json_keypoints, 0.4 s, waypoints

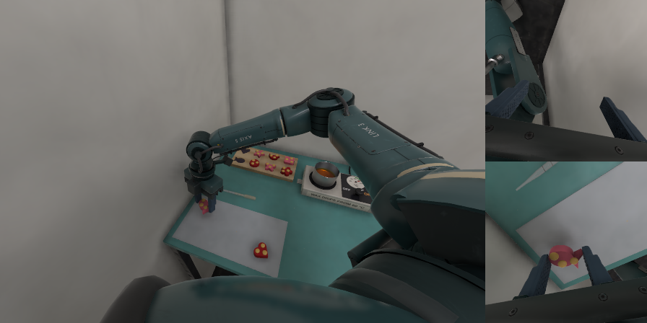R 448 -78 863, -7 12 -99, -89 -45 1, 49. L 42 291 546, 58 -4 -81, 51 79 33, 110. Base. Head -27 43. Camera 104 -37 1340, 66 -33 -68, -45 -89 0
{"right": {"points": [456.5, -92.0, 981.5, 478.4, -62.1, 862.3, 416.8, -92.9, 863.2]}, "left": {"points": [-28.0, 295.4, 643.7, 75.1, 342.6, 567.7, 8.5, 239.7, 524.6]}, "base": [0.0, 0.0, 0.000], "head": [-0.465, 0.743]}

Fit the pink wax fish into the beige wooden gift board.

{"right": {"points": [481.8, -156.7, 981.6, 515.5, -144.9, 862.5, 451.0, -135.4, 863.0]}, "left": {"points": [-28.5, 295.1, 644.4, 74.7, 342.2, 568.5, 8.1, 239.3, 525.4]}, "base": [0.0, 0.1, 0.000], "head": [-0.463, 0.740]}
